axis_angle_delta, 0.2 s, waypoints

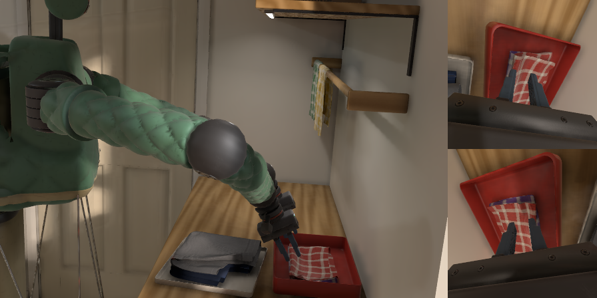R 735 -288 882, 47 -13 -87, -84 23 -49, 24. L 781 -121 881, 47 -13 -87, 84 -24 49, 23. Base. Camera 250 -1641 1529, 19 95 -23, 98 -18 5

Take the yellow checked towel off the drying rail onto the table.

right position: -0.4 0.3 1.4; rotation: 0.88 0.00 0.48 0.1; gripper: 2.6
left position: -0.4 0.3 1.5; gripper: 2.6
base: 0.0 0.0 0.0
